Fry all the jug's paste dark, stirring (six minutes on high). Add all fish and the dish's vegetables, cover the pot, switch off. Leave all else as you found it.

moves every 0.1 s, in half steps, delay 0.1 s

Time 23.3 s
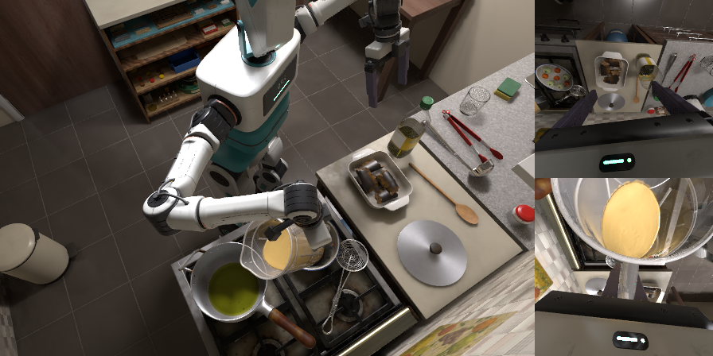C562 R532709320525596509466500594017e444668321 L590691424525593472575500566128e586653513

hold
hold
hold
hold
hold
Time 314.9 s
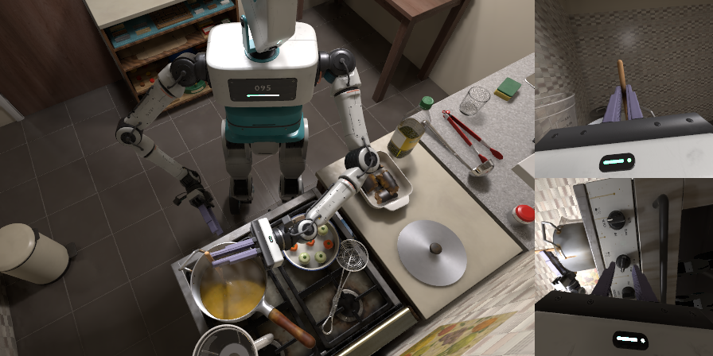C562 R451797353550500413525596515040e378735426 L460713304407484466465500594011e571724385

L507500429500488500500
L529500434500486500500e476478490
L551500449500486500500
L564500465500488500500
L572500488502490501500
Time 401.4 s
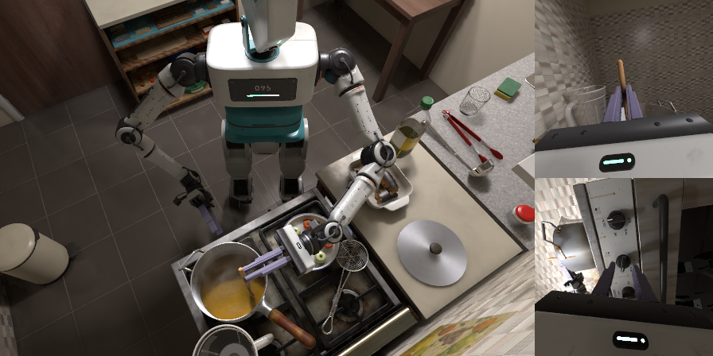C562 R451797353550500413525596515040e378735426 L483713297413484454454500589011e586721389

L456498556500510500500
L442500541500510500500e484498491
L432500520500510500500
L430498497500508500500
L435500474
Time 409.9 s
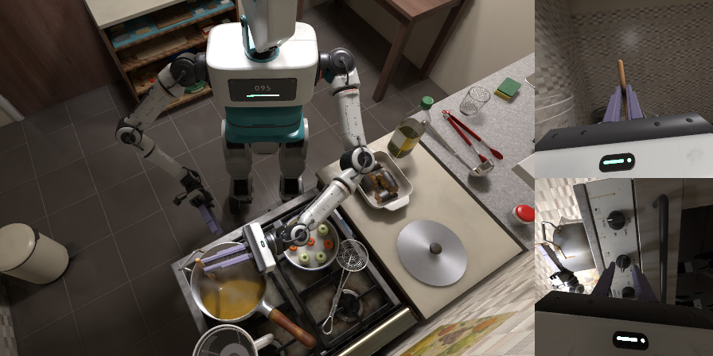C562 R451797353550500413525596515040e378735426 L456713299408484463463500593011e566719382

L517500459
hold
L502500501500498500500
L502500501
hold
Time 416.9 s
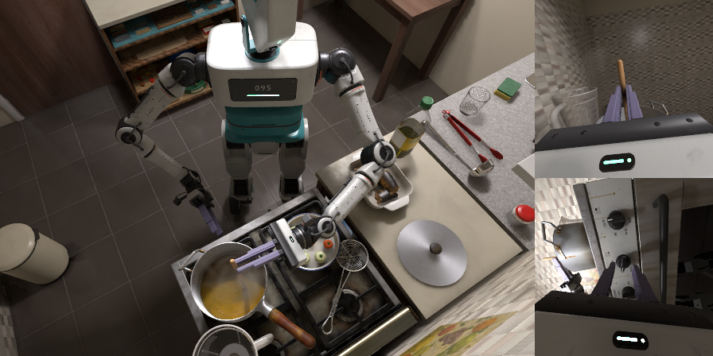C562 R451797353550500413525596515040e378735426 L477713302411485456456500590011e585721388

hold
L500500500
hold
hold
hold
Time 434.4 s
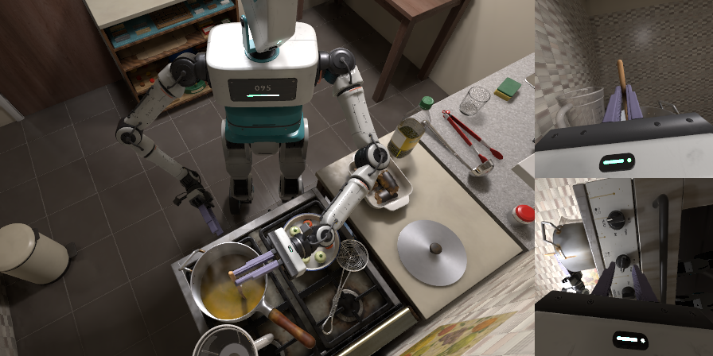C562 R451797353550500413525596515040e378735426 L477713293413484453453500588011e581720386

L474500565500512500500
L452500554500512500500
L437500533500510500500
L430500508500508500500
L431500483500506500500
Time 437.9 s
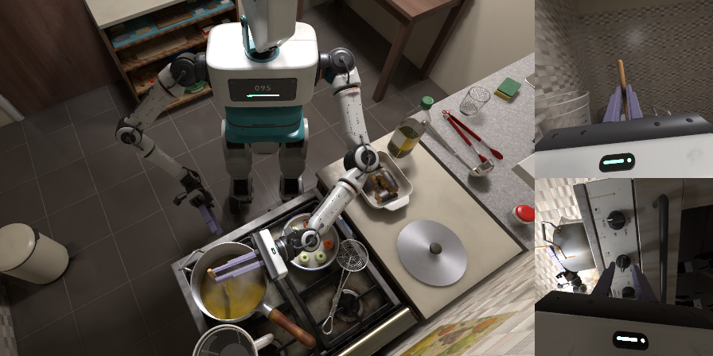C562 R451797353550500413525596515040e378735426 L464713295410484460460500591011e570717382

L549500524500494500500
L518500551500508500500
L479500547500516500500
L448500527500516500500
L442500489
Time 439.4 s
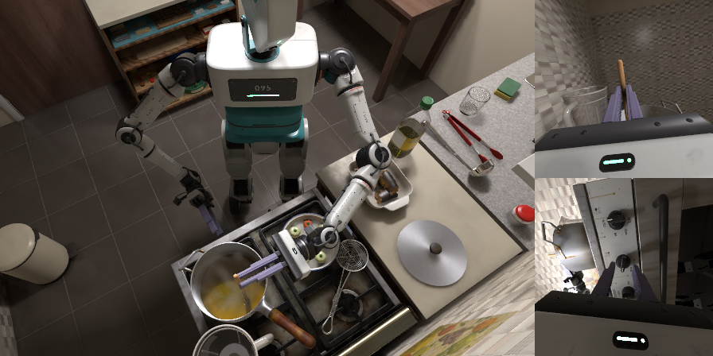C562 R451797353550500413525596515040e378735426 L479713292413485453452500588011e582720386

L483500569500510500500
L461500560500510500500
L444500547499510502500
L434500525499510502500
L429500504500508500500
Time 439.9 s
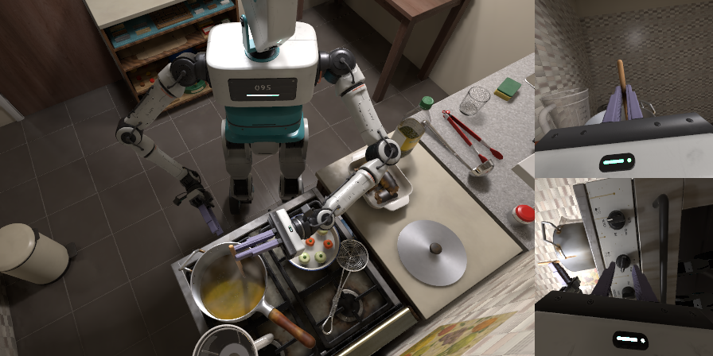C562 R451797353550500413525596515040e378735426 L474713310410484460459500591011e588722390

L431500483501506498500
L440500463
L457500446
L475500434500496500500
L499500428500492500500
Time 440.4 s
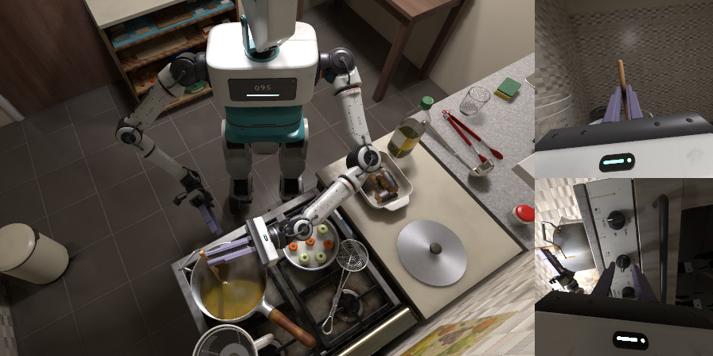C562 R451797353550500413525596515040e378735426 L458713304408484464464500593011e571719383

L521498433500490500500
L542500444500490500500
L558500459500488500500e520492497
L568500482500488500500
L571500507500492500500
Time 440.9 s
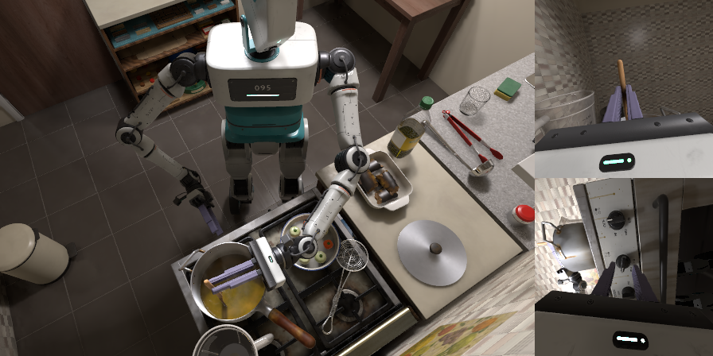C562 R451797353550500413526596515040e378735426 L464713288411484457456500590011e564716380

L559500535500496500500
L543500554
L513498564499506502500
L484498565499512502500
L453500546500516500500
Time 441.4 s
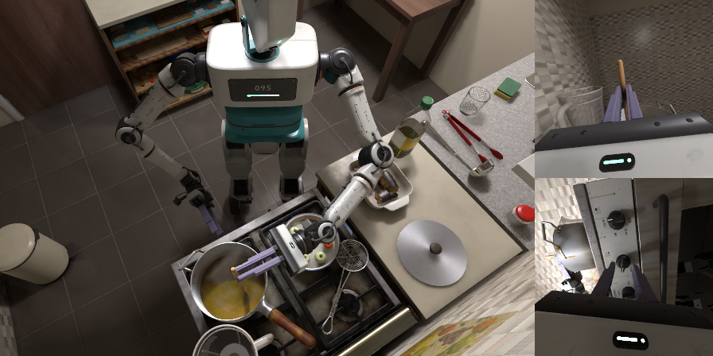C562 R451797353550500413525596515040e378735426 L478713295413485453452500588011e583720387

L439502518500516500500
L445500482
L467500454500498500500
L508500449501488498500
L543498463500480500500
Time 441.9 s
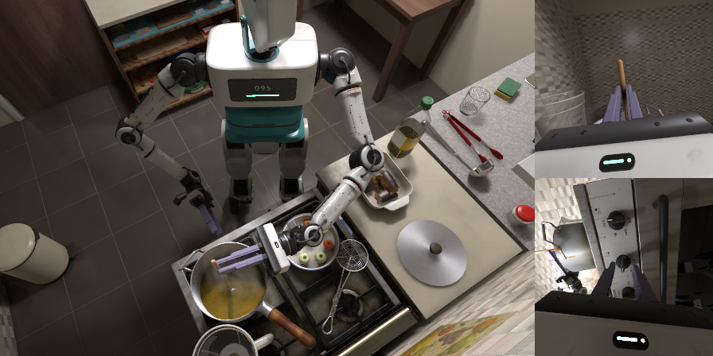C562 R451797353550500413525596515040e378735426 L465713298409484462462500592011e573719383

L556500501e553508519
L543500539500500500500e562504523
L507500557500510500500e543502517
L472500558500516500500e511502505
L445500536500514500500e476500490
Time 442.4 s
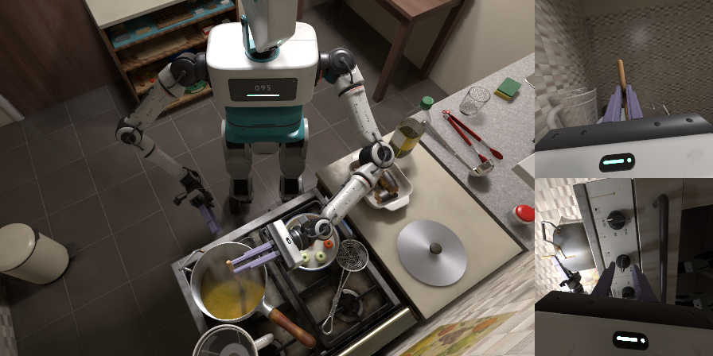C562 R451797353550500413525596515040e378735426 L474713301411484457456500590011e584720387

L431500505500510500500e449494482
L438500473e431488474
L454500449500498500500e426484474
L479498435500492500500
L504500431500490500500
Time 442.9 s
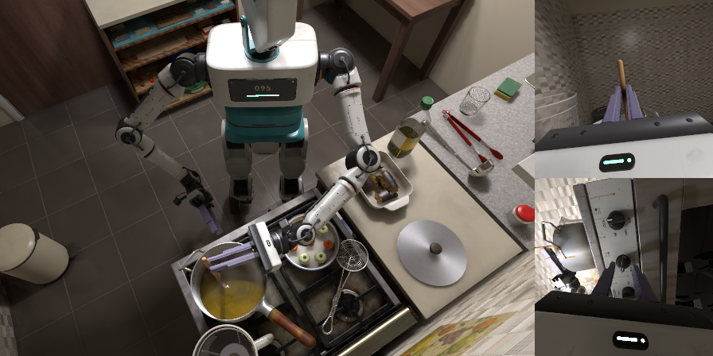C562 R451797353550500413526596515040e378735426 L460713302408484464464500593011e569718382

L533500436500490500500
L551500449500488500500
L566500471500490500500
L572500493500492500500
L569500517500494500500
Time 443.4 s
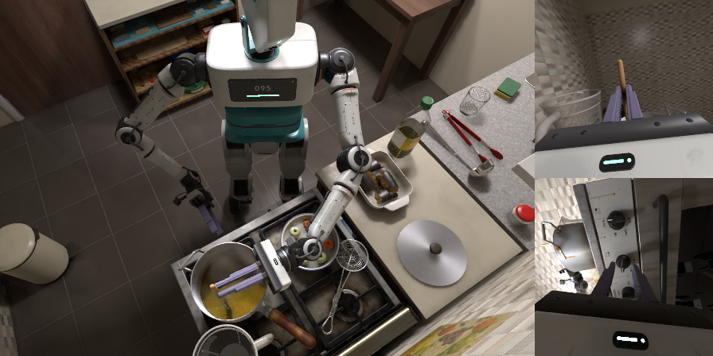C562 R451797353550500413526596515040e378735426 L468713285412484455455500589011e565715380

L560500537
L545500555500502500500
L527498561500504500500
L512498539
L503500514
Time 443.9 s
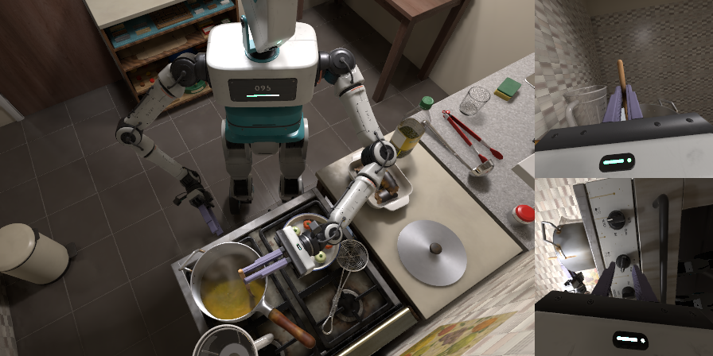C562 R451797353550500413525596515040e378735426 L483713296413485453453500588011e586719388

hold
hold
hold
hold
hold
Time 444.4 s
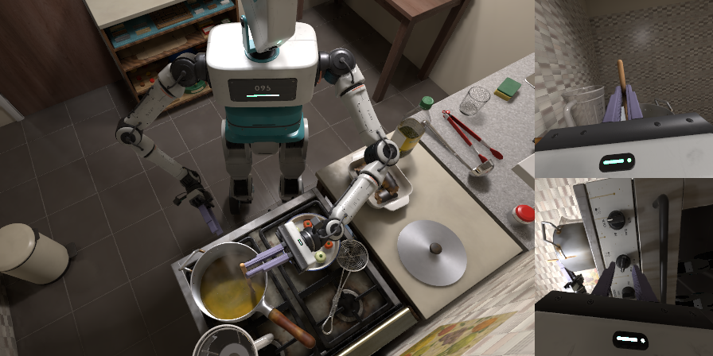C562 R451797353550500413525596515040e378735426 L483713298413484454453500588011e587720389

L490500530500504500500
L477500557500508500500
L461500560500510500500e508504507
L446500547500510500500e489500495
L434500525500510500500
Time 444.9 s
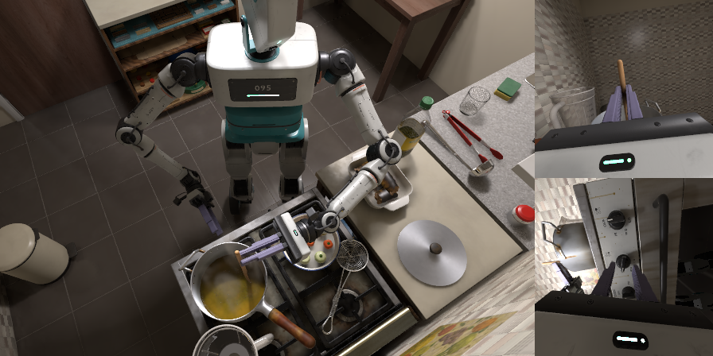C562 R451797353550500413525596515040e378735426 L478713307411485458458500591011e590721390

L429500504500508500500
L435498480500506500500
L445500460
L463500442
L485502431500494500500
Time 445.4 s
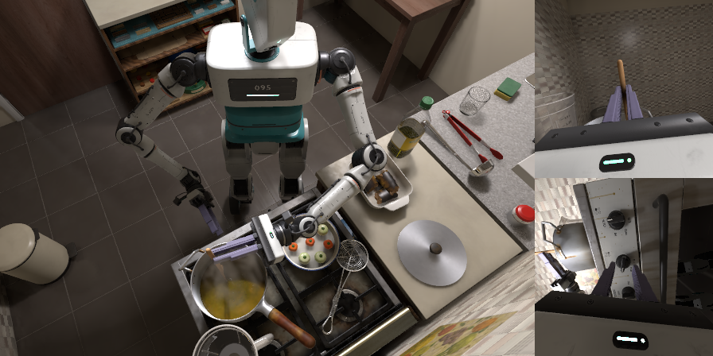C562 R451797353550500413525596515040e378735426 L461713306408484464464500593011e575720384

L514500432500490500500
L539500442500488500500
L559498466500486500500
L566500492500486500500
L559500526
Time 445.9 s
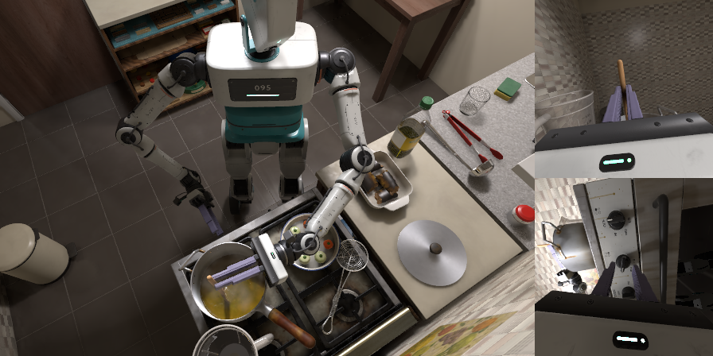C562 R451797353550500413526596515040e378735426 L466713290411484457456500590011e568717382

L538500550500500500500e570510524
L501498556500510500500
L466500547500518500500
L448500511500516500500
L451500476
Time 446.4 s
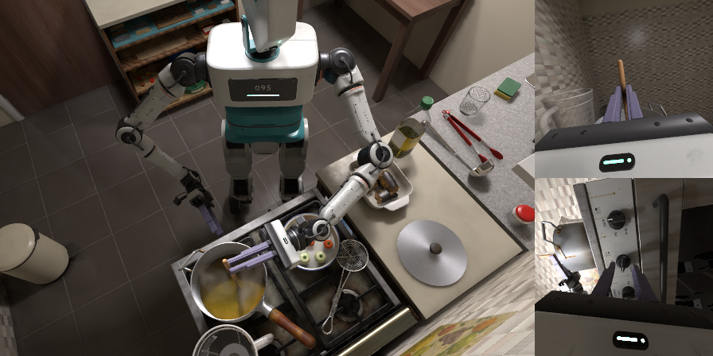C562 R451797353550500413525596515040e378735426 L473713300411485458457500590011e581719386

L483500452500494500500
L522500446500482500500
L552500472500484500500
L564500507500490500500
L551500538500498500500
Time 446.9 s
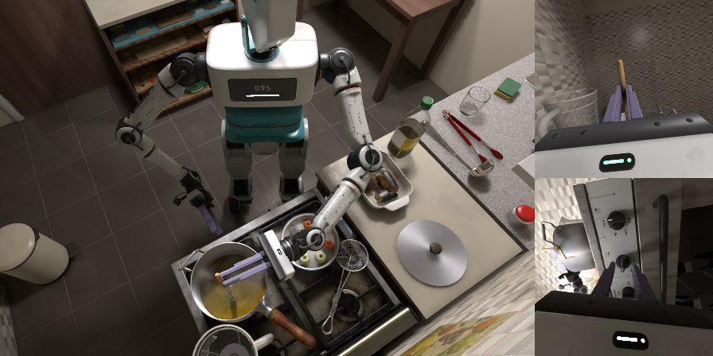C562 R451797353550500413525596515040e378735426 L469713292412485456455500589011e575718383

L525500562500506500500
L493500566499512502500
L467498560499514502500
L444500542500512500500e482498491
L432500520500510500500e461492480
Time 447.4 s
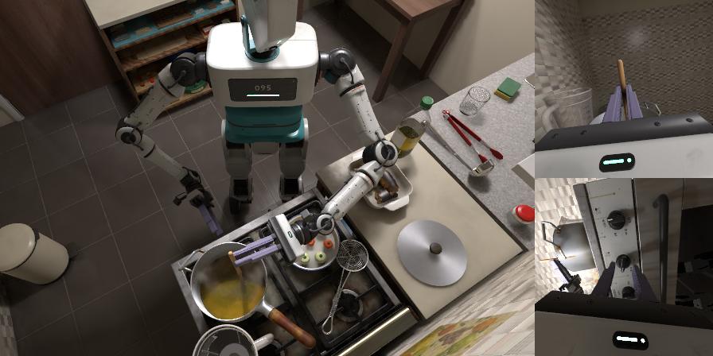C562 R451797353550500413525596515040e378735426 L475713306410484459459500591011e586721389

L430500491500506500500
L437500468
L452500448
L472500437500496500500
L495500431500492500500
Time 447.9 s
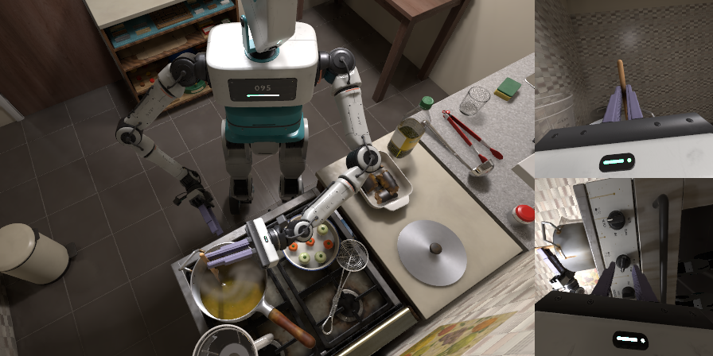C562 R451797353550500413525596515040e378735426 L458713302408484464463500593011e570719382

L517500431500490500500
L538500438501490498500
L554500451501490498500
L567500473500490500500
L571500494499492502500
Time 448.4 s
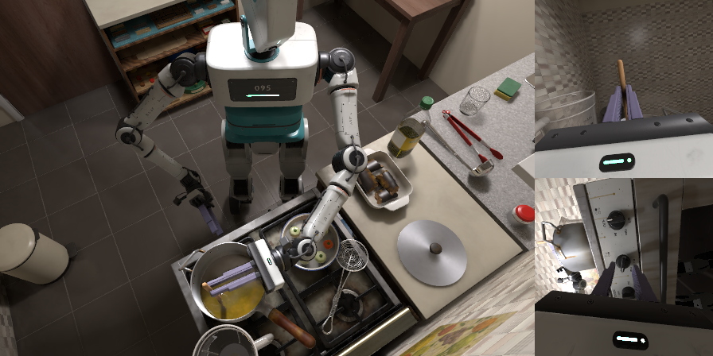C562 R451797353550500413526596515040e378735426 L464713286411485457457500590011e561714379

L569500517500494500500
L560498537e587510525
L544500557e583510529
L525500566499504502500
L500500569499508502500
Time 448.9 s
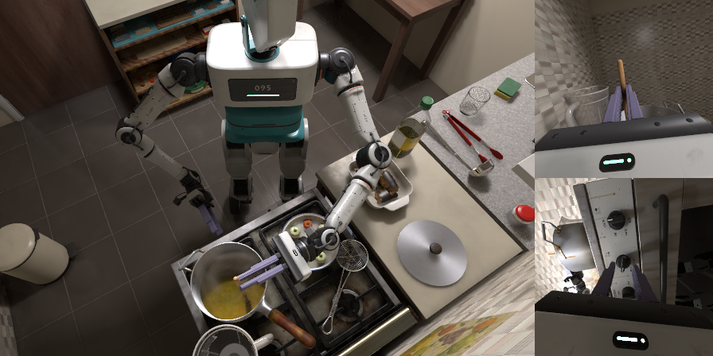C562 R451797353550500413525596515040e378735426 L480713290413485452452500588011e582718385

L477498566500510500500
L454500555500512500500
L440500536500512500500
L431500511500510500500
L433500484500508500500
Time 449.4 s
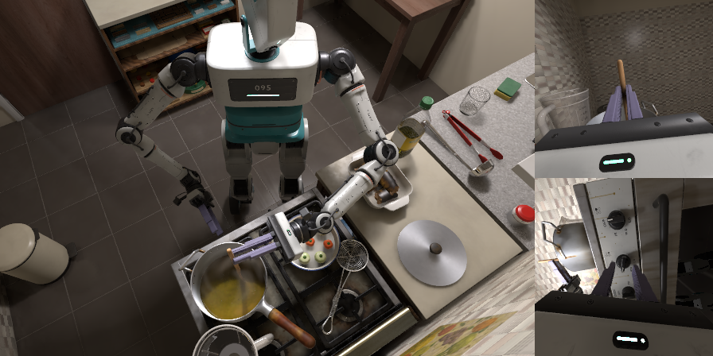C562 R451797353550500413525596515040e378735426 L473713307410484460460500592011e586721388

L450500458
L472500441500498500500
L506500438500490500500
L534500447500484500500
L556498479500484500500
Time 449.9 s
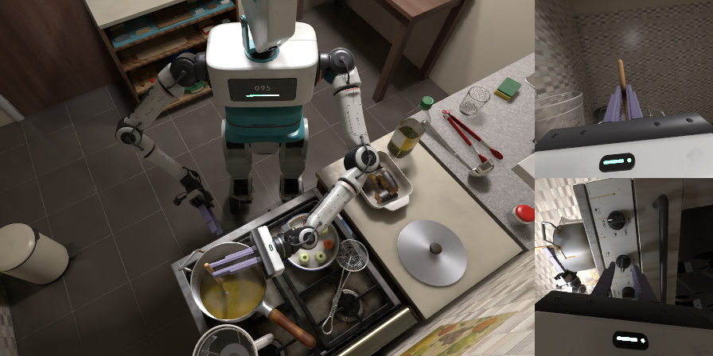C562 R451797353550500413525596515040e378735426 L462713298409484463462500593011e570718382

L558500513500488500500e566510523
L528500542500502500500e555502518
L491500555500516500500
L459500533500518500500
L442500505500512500500
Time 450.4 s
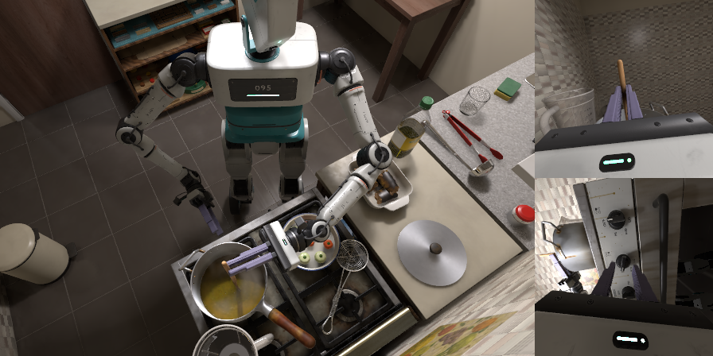C562 R451797353550500413525596515040e378735426 L472713301410485458458500591011e581719385

L459498494500506500500
L486500497
hold
hold
hold
